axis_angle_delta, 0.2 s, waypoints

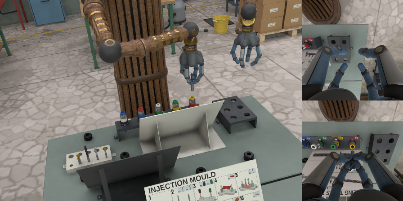R 422 198 1094, -1 1 -100, 71 71 0, 10, tips 0 -15 178, 15 0 178, 0 15 178, -15 0 178. L 397 520 1128, 0 0 -100, -71 71 0, 58, tips 0 39 179, 39 0 179, 0 -38 179, -39 0 178. Base. Camera 1788 -272 1884, -84 14 -53, 23 97 -10

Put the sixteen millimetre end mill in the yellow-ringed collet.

right position: -0.2 0.0 -1.6; gripper: 0.0; thumb: 0.0 1.3 -0.8; index: -2.0 -0.1 -1.3; middle: 0.0 -1.8 -1.1; ring: 2.0 0.0 -1.2
left position: 0.0 0.0 0.0; gripper: 5.7; thumb: 0.0 0.0 -0.1; index: 0.0 0.0 0.0; middle: 0.0 0.0 0.0; ring: 0.1 0.0 0.0
base: 0.0 0.0 0.0
